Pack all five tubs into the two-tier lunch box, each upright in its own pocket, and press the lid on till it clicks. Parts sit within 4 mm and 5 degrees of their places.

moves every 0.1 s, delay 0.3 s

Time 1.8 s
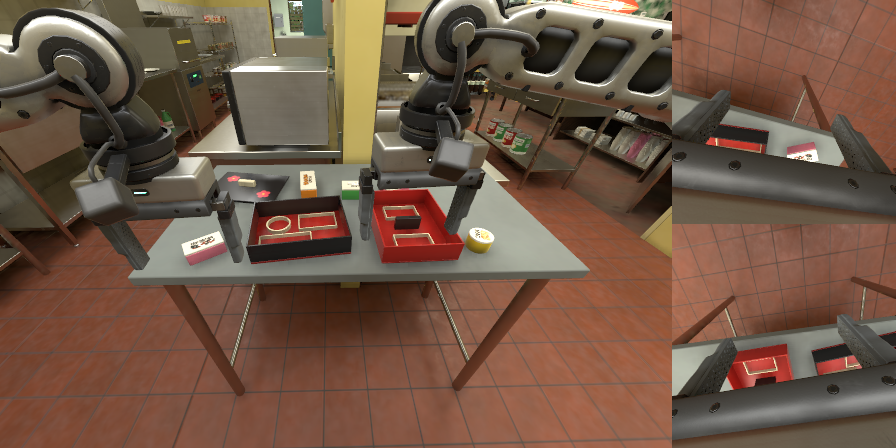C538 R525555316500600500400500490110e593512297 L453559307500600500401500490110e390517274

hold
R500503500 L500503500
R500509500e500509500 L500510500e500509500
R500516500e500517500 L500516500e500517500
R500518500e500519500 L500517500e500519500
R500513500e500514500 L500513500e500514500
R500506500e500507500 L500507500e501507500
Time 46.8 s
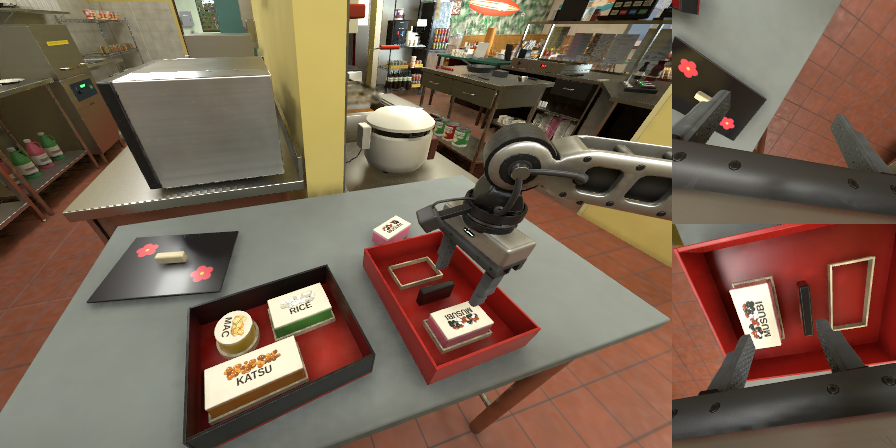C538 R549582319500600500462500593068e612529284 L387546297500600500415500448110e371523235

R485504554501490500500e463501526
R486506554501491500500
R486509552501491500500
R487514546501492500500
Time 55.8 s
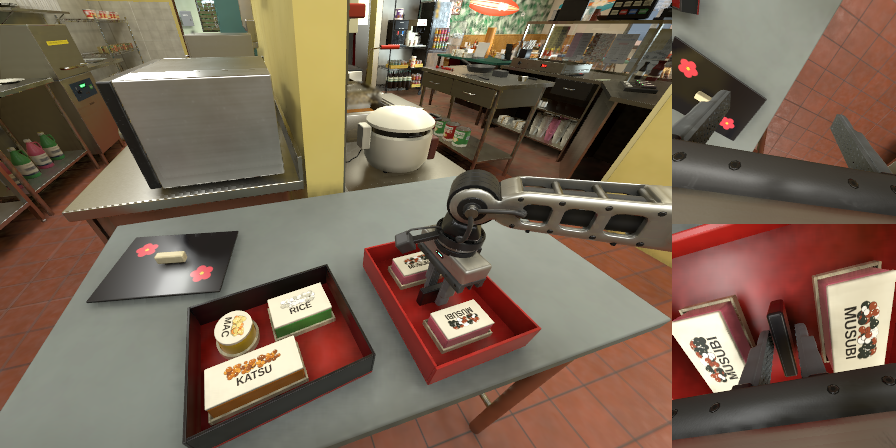C538 R547600323500600500469500595013e609535288 L387546297500600500415500448110e371523235

R500496500
R499488499500501500500
R495474499500503500500
R488464497500506500500
R479458494501511500500
R472462492501516500500
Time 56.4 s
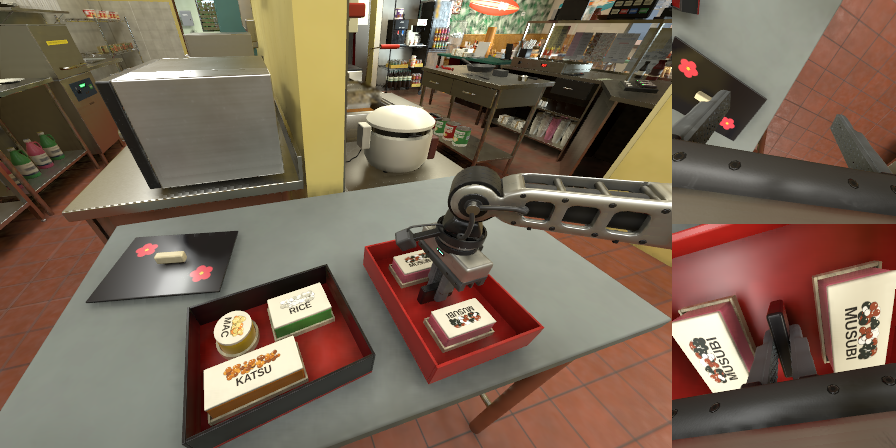C538 R547597323500600499470501595014e609535287 L387546297500600500415500448110e371523234

R467472490500520500500
R463482488500522500500
R461491488500523500500
R460496488500523501500e470494519
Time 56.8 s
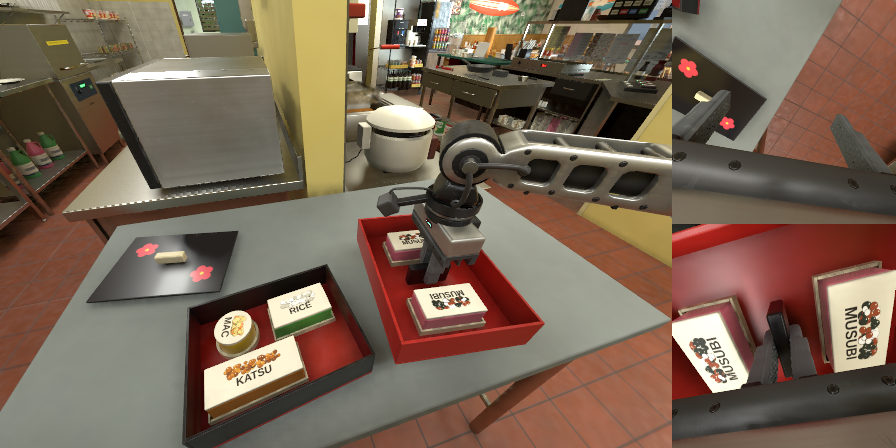C538 R537582320500600500490500599014e605529292 L387546297500600500415500448110e371523235

R460498488500523501500e468495518
R461498487500524500500e466496517
R461498487500524500500e463496515
R460498488500524500500e462496513
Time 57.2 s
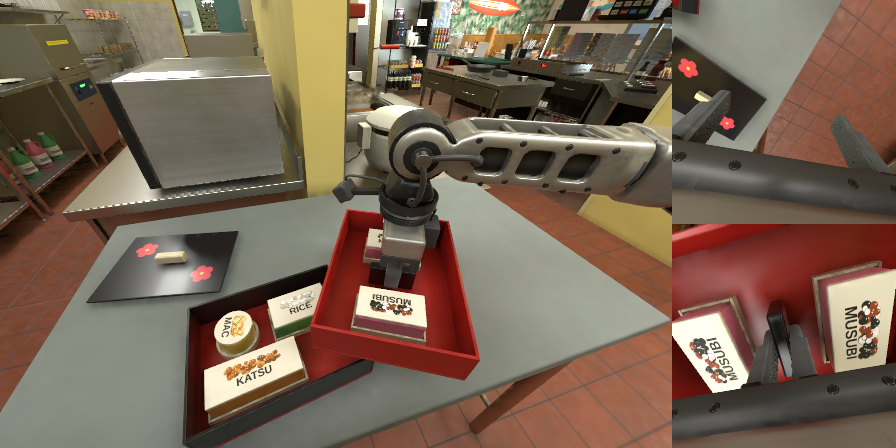C538 R520579315500600500525500597014e592527300 L387546297500600500415500448110e371523234

R460498488500523501500e462494510
R460499487500523501500
R461500487500524500500
R462502488501523500500
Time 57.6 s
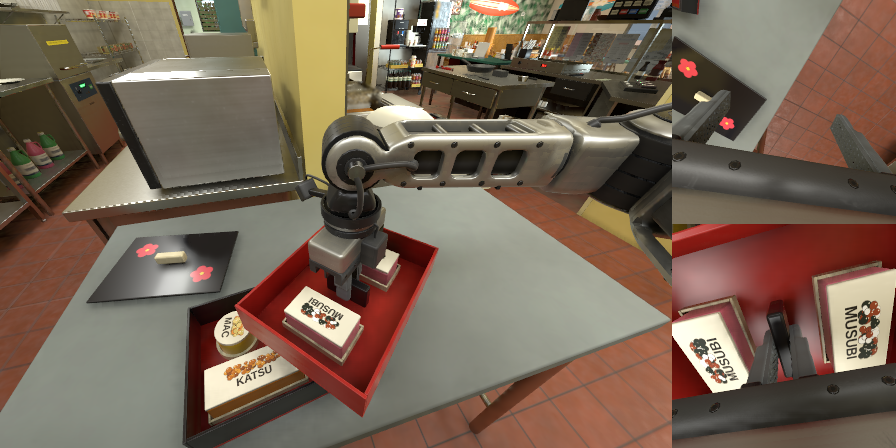C538 R502579309500600500559500581014e576525307 L387546297500600500415500448110e371523234

R463504488501522500500
R468504490500519500500
R478503493500513501500
R487501496500508501500
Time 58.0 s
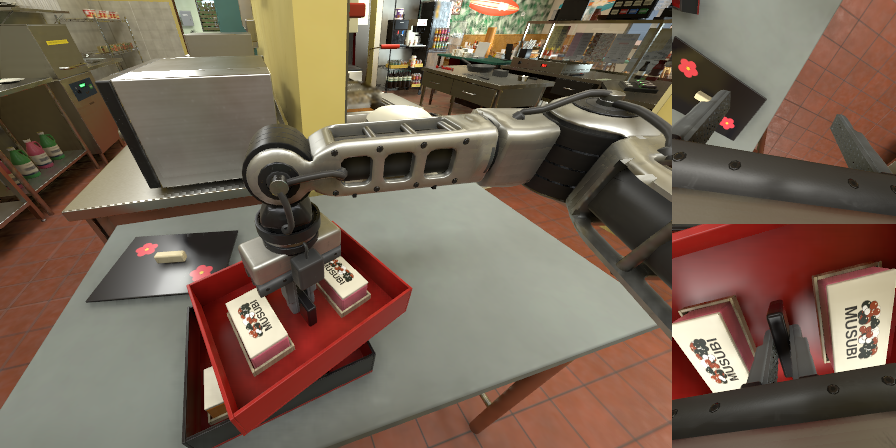C538 R485580304500600500583500555014e559523310 L387546297500600500415500448110e371523235

R495499498
hold
hold
R500501500
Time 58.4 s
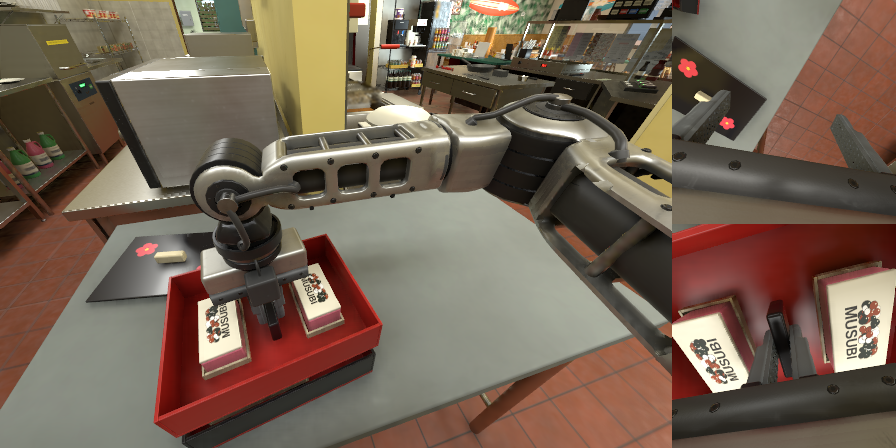C538 R476582301500600500592500539014e548524310 L387546297500600500415500448110e371523235

R500503500
R500505499
R501507499
R501506499
R500504500
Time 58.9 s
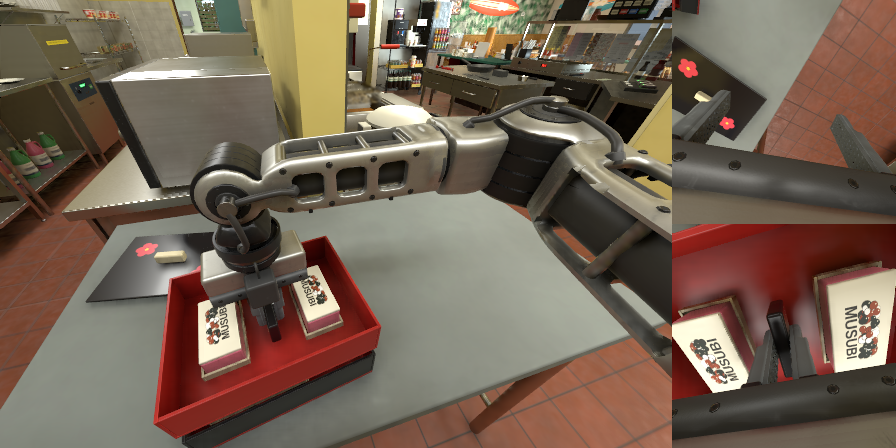C538 R476583301500600500592500539014e548524310 L387546297500600500415500448110e371523235

R500502500
R500501500
hold
hold
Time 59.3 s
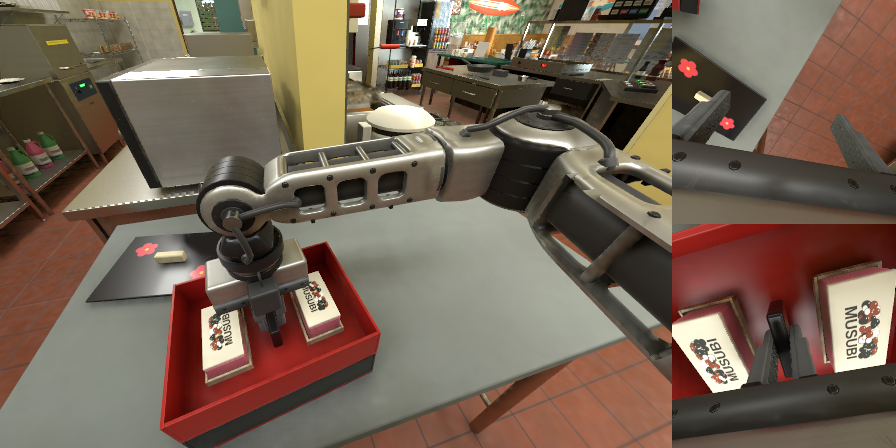C538 R476586301500600500592500539014e548526310 L387546297500600500415500448110e371523235

R500501500500500500514
hold
hold
R500500500
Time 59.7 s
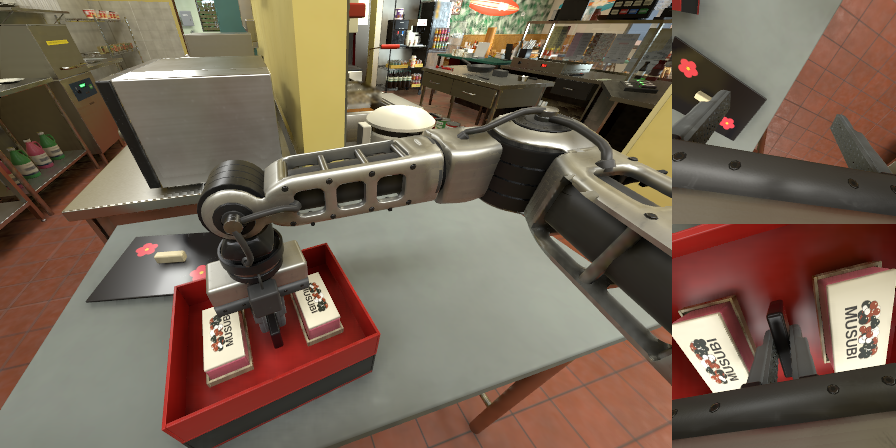C538 R476587301500600500592500539014e548526310 L387546297500600500415500448110e371523235

R500499500 L500501501500499500460
R500496500 L502504505500497500460
R500491500 L505510511500493500460
R500479500 L508519520500487500468
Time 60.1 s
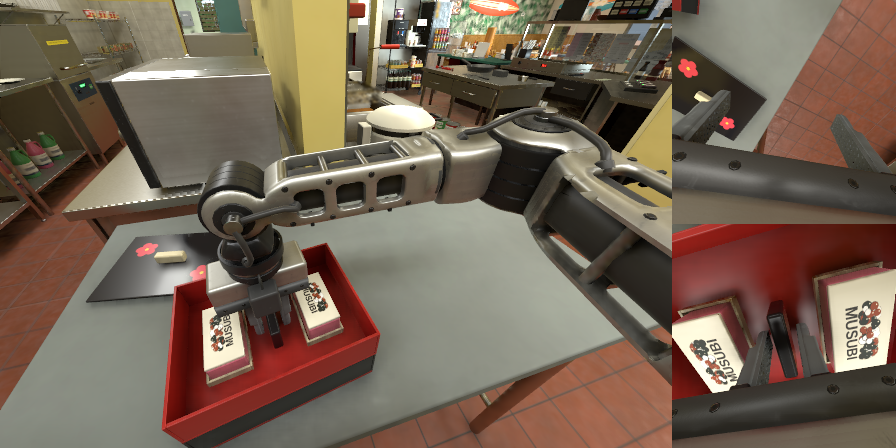C538 R476587301500600500592500539028e548526310 L387546297500600500415500448109e371523235

R502468500 L511526528500482500500
R508463501 L514530533500479500500
R516464503500500500472 L515532536500478500500
R528471505 L515532536501477500500e509497529
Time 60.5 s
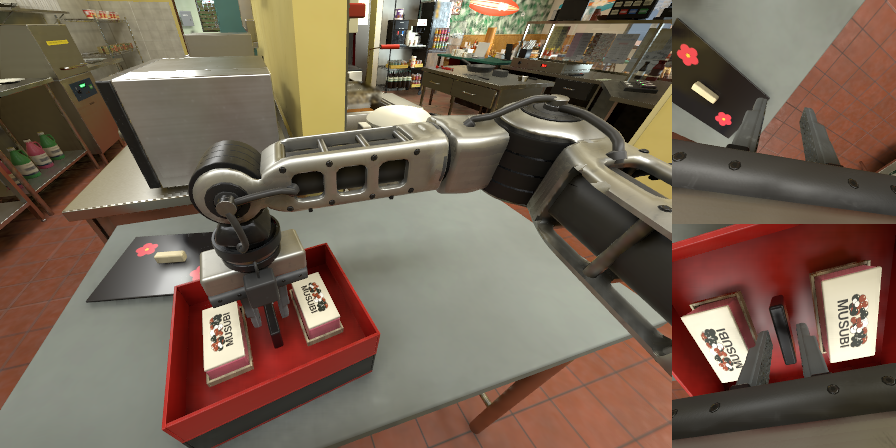C538 R476580301500600500592500539028e548524310 L390552304500600500423500436037e371522238

R540480506 L515533536501477500500
R547486507 L516533536501477500500
R549488508 L515533537500477500500
R549488508 L515532537501477500500
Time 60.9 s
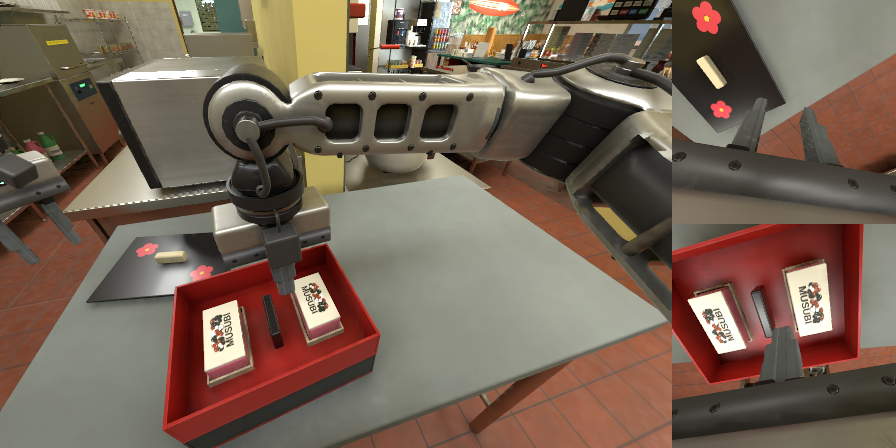C538 R486566303500600501592500539000e555517309 L396567319500600500449500414037e375522250

R549488507 L515532536501477500500
R550488508 L514531535501478500500
R550489508 L513528532501480500500
R549489508 L510521524500485500500
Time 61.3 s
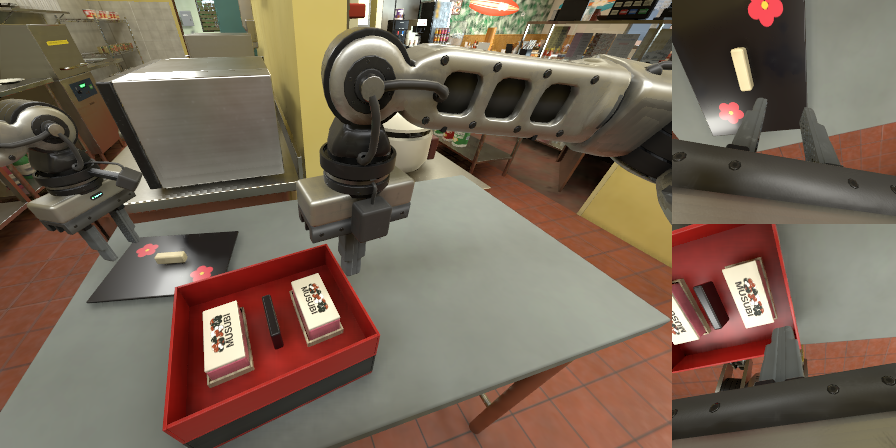C538 R507561306499600500592501539000e576516306 L403581335500600500482500402037e381525265

R549488508 L506513515500490500500
R550488507 L502505507
R550488507 L500501502
R549488508 L500500500501500500500
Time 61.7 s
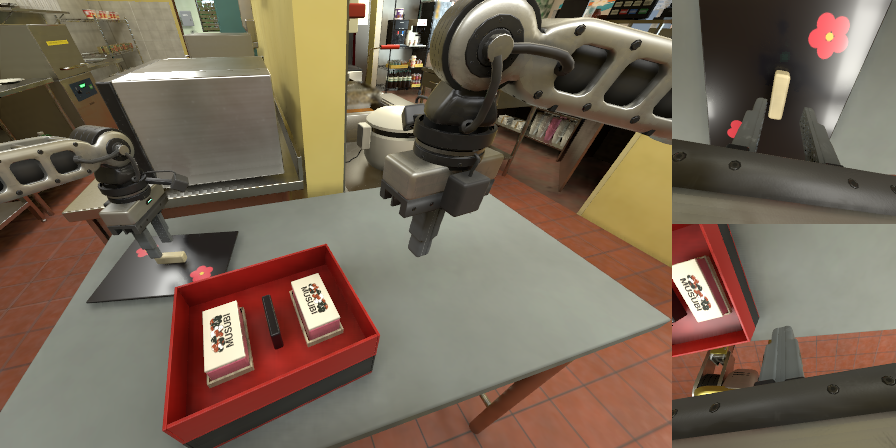C538 R529556309499600500592501539000e596517297 L408592347500600499509499400037e391529277

R549488508
R547489508
R542490507 L500499500
R531493505
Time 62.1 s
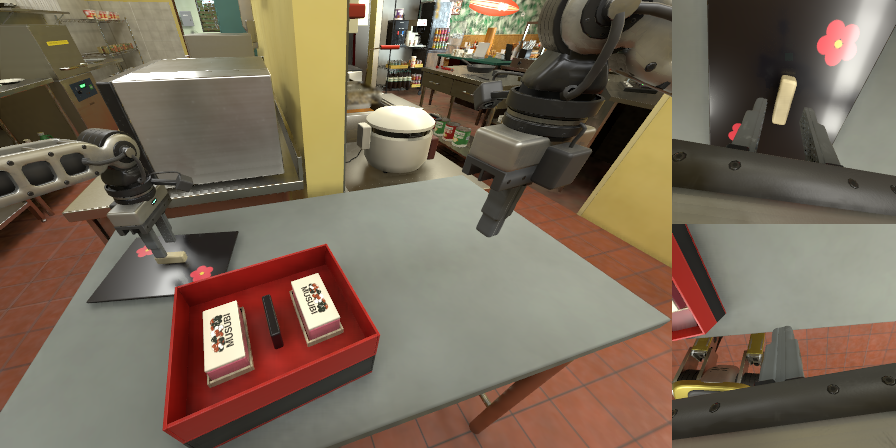C538 R551551313499600500592501539000e611520284 L408593348500600500511500401037e392530279

R520495503
R509498502
hold
R500500500
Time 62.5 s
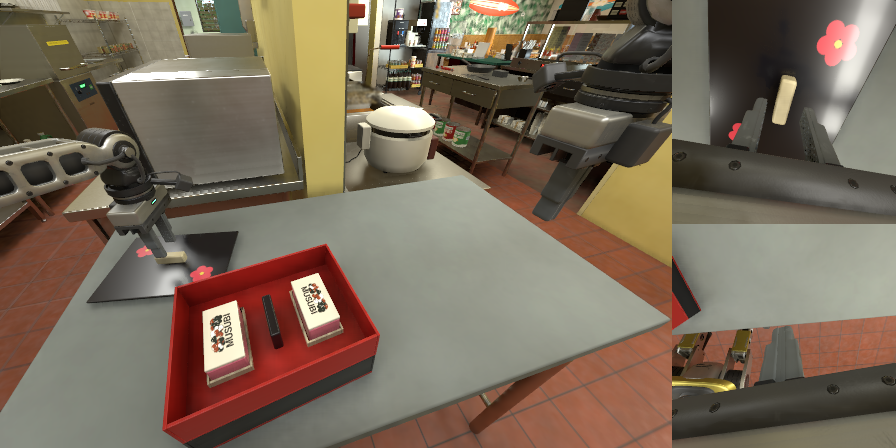C538 R567547315499600500592501539000e618522274 L408593348500600500511500401037e392530279

R500500500
L500501500500500500496
L500505500
L499510500
L499517500
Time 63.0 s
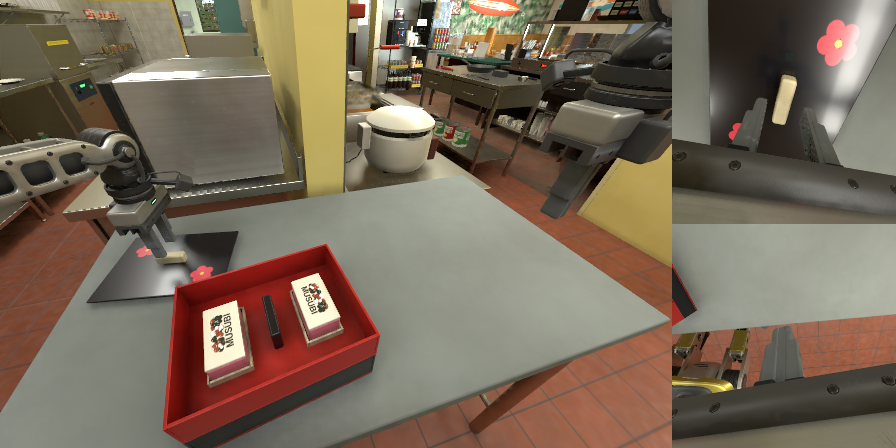C538 R569546316500600500592500539000e619522273 L408593348500600500511500401037e392530279

L500521500500501501500
L500518500
L500511500500500500500
L500505500
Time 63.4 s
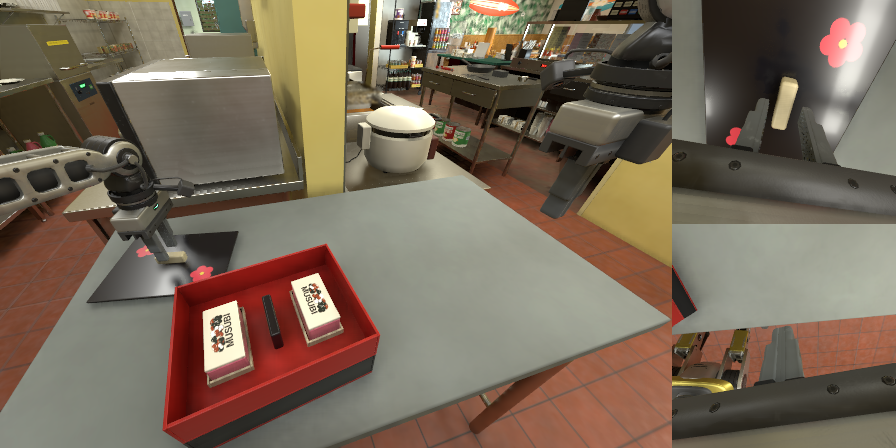C538 R569546316500600500592500539000e619522273 L408597348500600500511500401033e392532279

hold
hold
L500500500500500500474
hold
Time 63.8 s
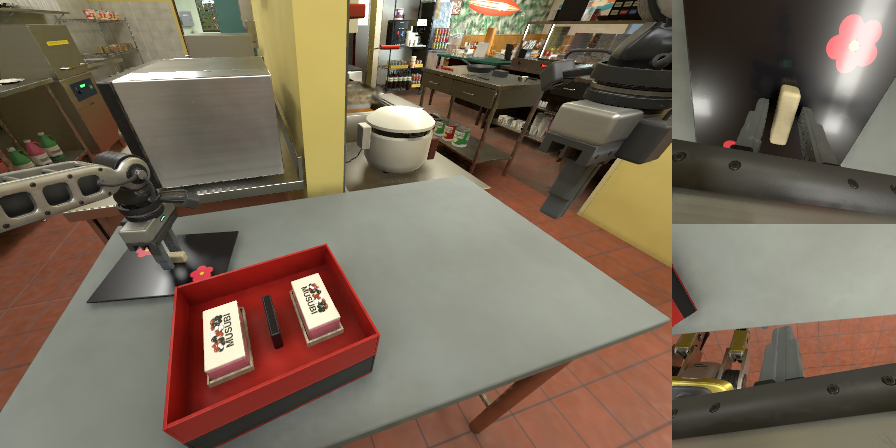C538 R569546316500600500592500539000e619522273 L408603348500600500511500401033e393534279

hold
hold
L500499500
L500495500
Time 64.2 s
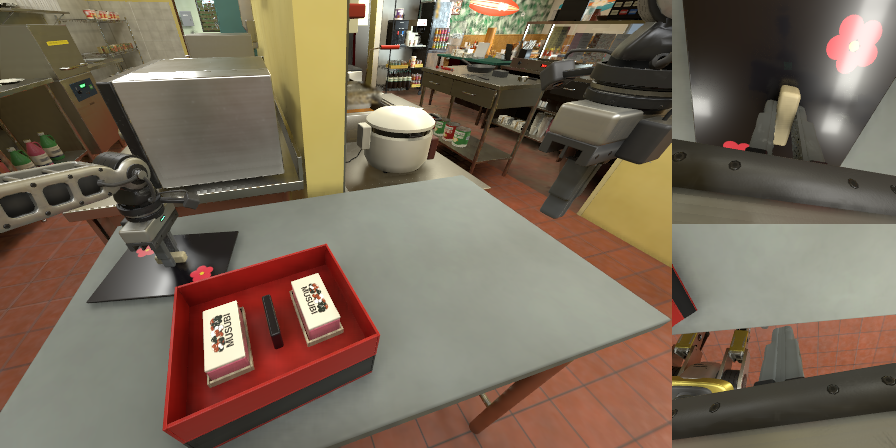C538 R569546316500600500592500539000e619522273 L408603348500600500511500401017e393534279

L500489500
L503477498
L507466496500499500500
L512458492500498500500e495478494
L517455488500498500500
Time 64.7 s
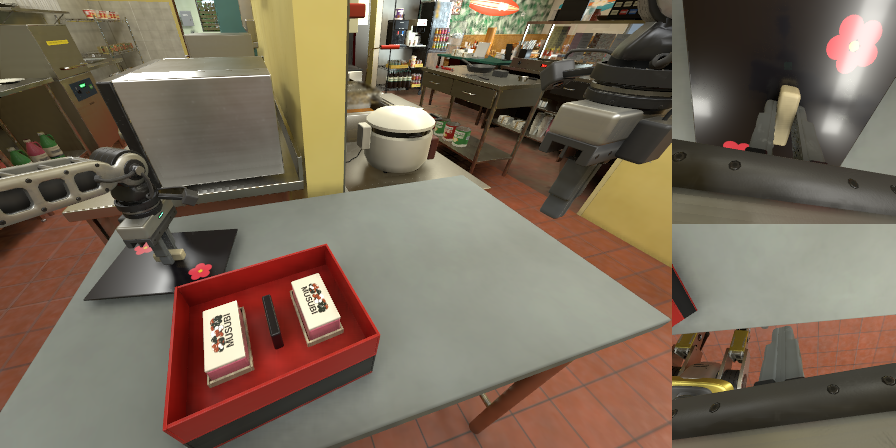C538 R569546316500600500592500539000e619522273 L408600348500600500511500401017e393534279

L521454485500498500500
L524457483500497500500
L528465481500496500500
L533474478499496500500
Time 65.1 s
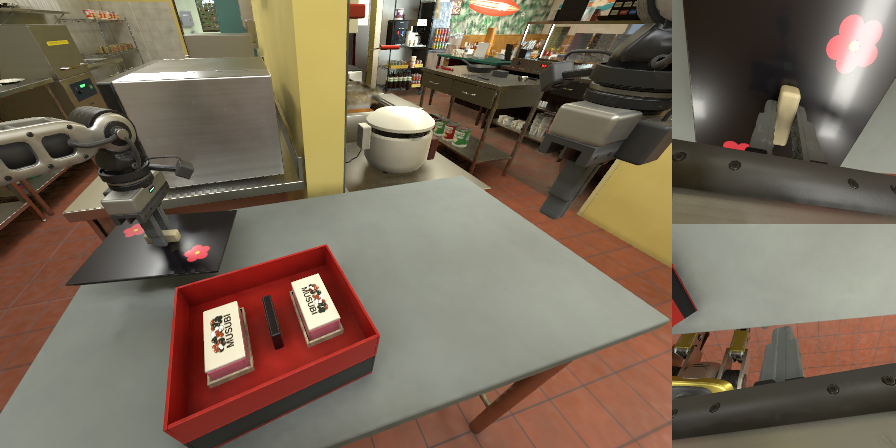C538 R569547316500600500592500539000e619522273 L414582344500600500513500401017e391526277

L537485474499496500500
L541494471500495499500
L543499470500494499500
L543500470500495500500e507492505
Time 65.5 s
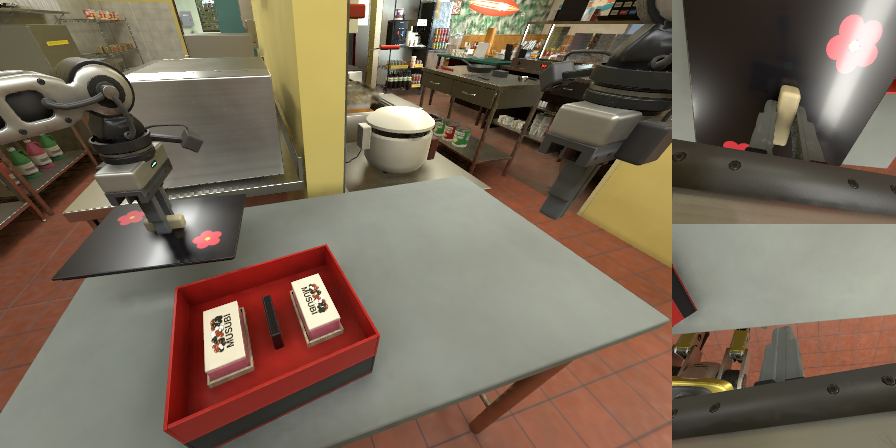C538 R569547316500600500592500539000e619523273 L427568335499600500519500402017e390519274

L544500470500495500500
L544499470500494499500
L544501470499494499500
L543502471499495500500
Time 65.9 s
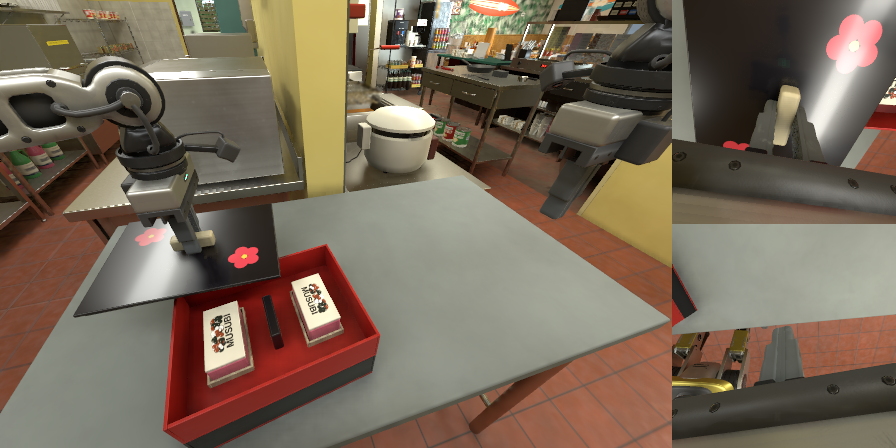C538 R569546316500600500592500539000e619522273 L446568322499600500527501404017e391516275

L541504472500495500500
L537506474500495500500
L527506481e518494511
L517504488500498499500
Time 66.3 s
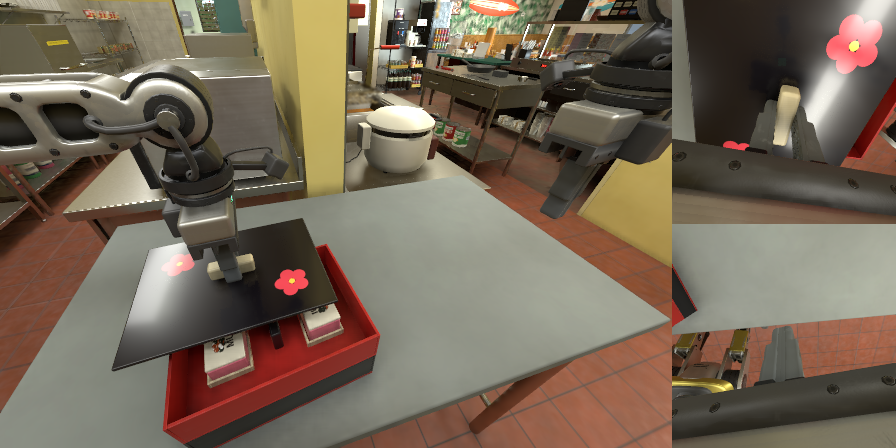C538 R569546316500600500592500539000e619522273 L465568309499600500535500406017e398514281

L508501494
hold
hold
hold
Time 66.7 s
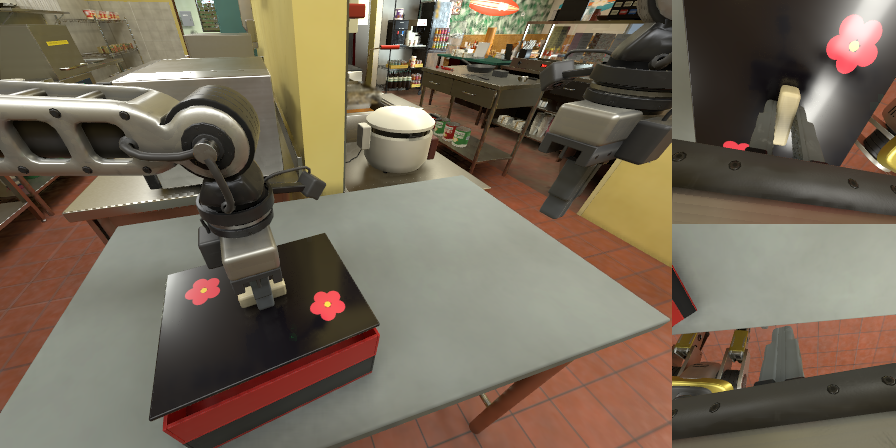C538 R569546316500600500592500539000e619522273 L476571301500600500539500408017e405512286

L500502501
L500506501
L500508500
L500509500500500501500
L500509500
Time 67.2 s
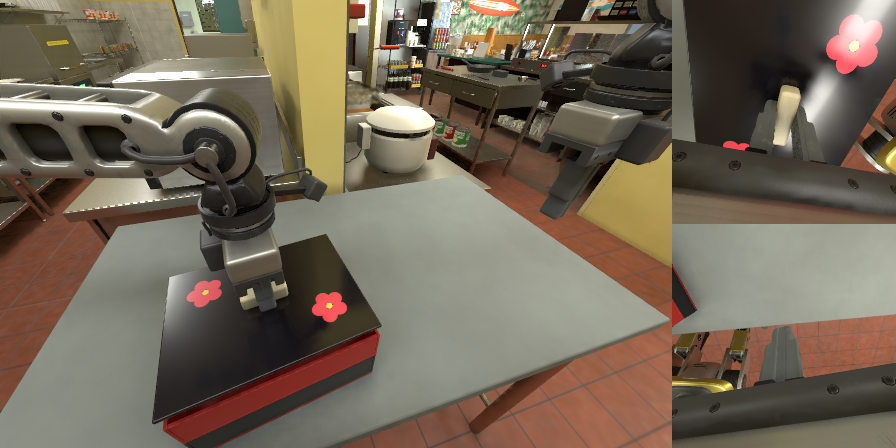C538 R569546316500600500592500539000e619522273 L476572301500600500539500408017e406512286

L500508500
L500507500
L500509500
L500512500
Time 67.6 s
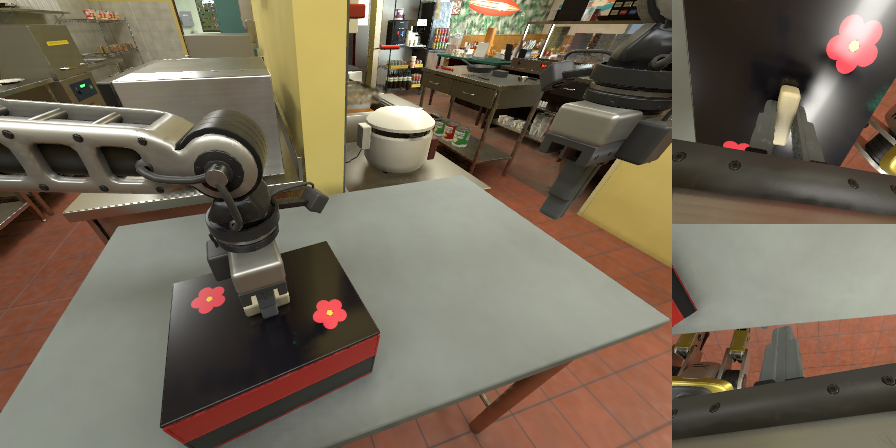C538 R569547316500600500592500539000e619522273 L476576301499600500539500408017e406514287

L500515500
L500517500
L500517500
hold
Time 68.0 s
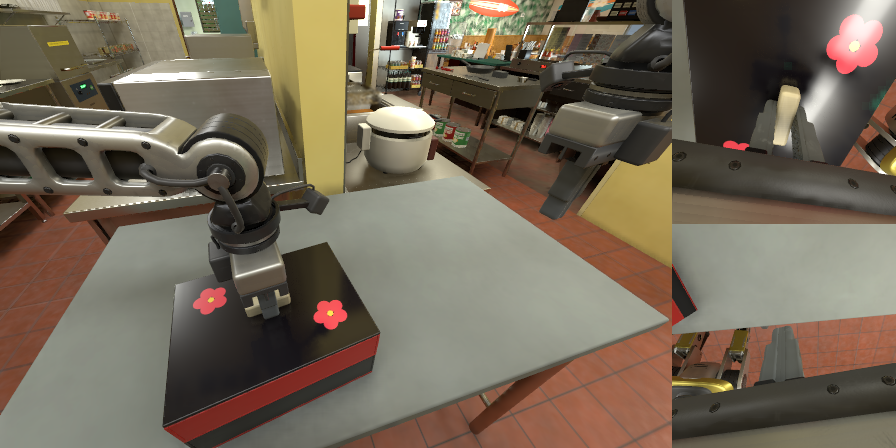C538 R569547316500600500592500539000e619523274 L476576302500600500539500408017e406514287

hold
L500513500
L500509500
L500505500
L500502500499500500514
L500501500
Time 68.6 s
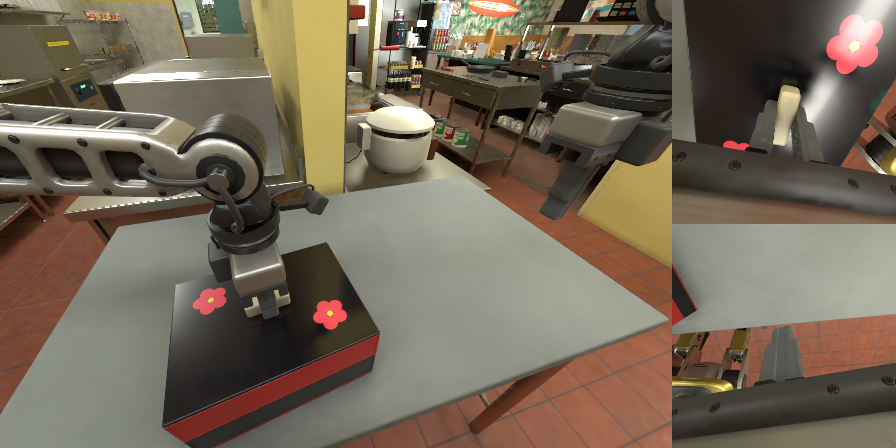C538 R569547316500600500592500539000e619523274 L476576302500600500539500408017e406515287

hold
hold
L500500500
L500497500
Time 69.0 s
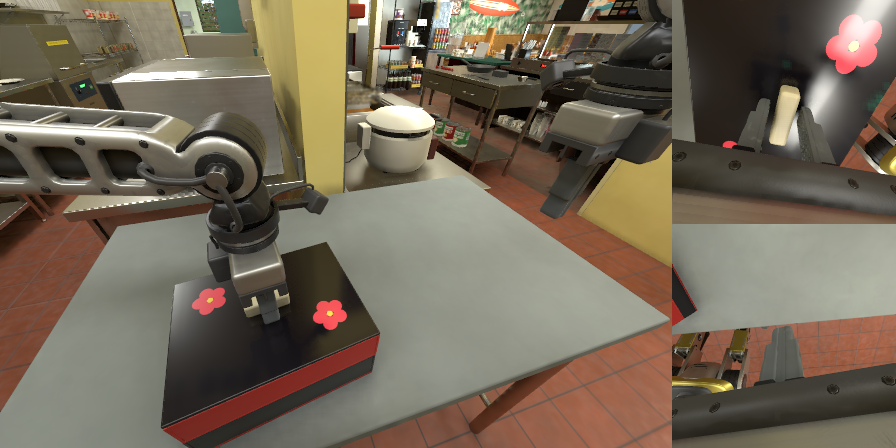C538 R569546316500600500592500539000e619522273 L476576301500600500539500408031e406515287

L500492500
L499481500
L496471499500500500538
L489466496
L480466493
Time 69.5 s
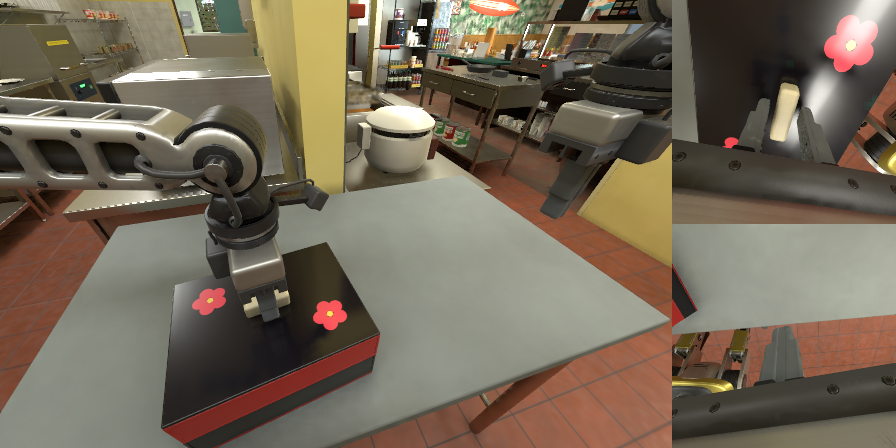C538 R569546316500600500592500539000e619522273 L476574301500600499539500408031e406514287

L469471490e474489475
L462476487
L461480486
L464482488
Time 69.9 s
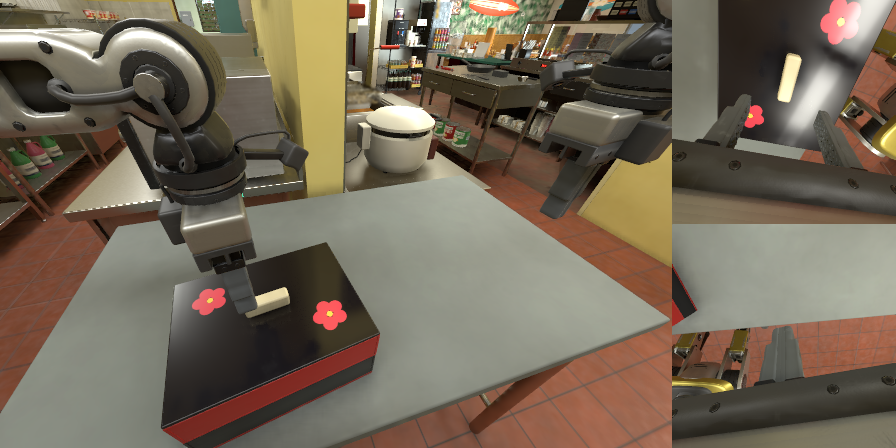C538 R569546316500600500592500539000e619522273 L470559299500600500539500408069e402508282

L473487491
L482492494
hold
L498499500
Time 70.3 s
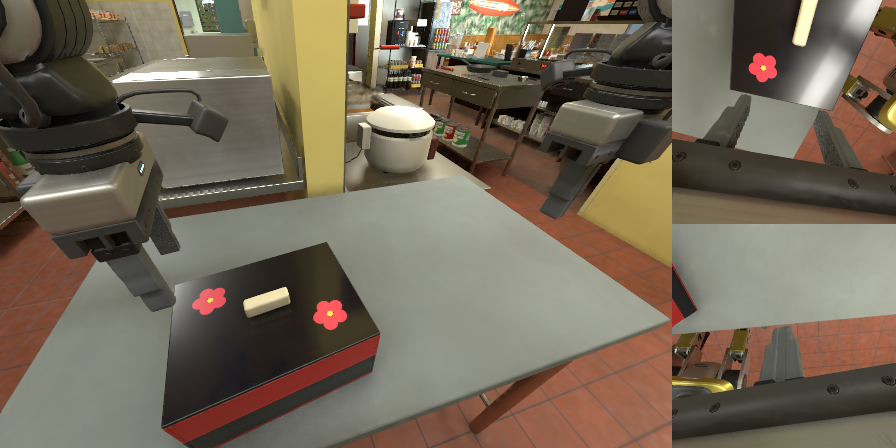C538 R569546316500600500592500539000e619522273 L453550294500600500539500408069e389507269

hold
hold
hold
hold
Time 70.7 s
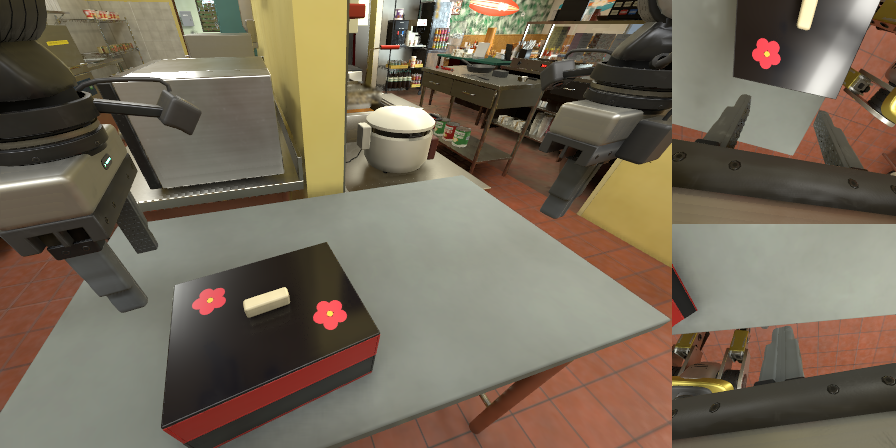C538 R569546316500600500592500539000e619522273 L450549293500600500539500408069e386508265

hold
hold
hold
hold
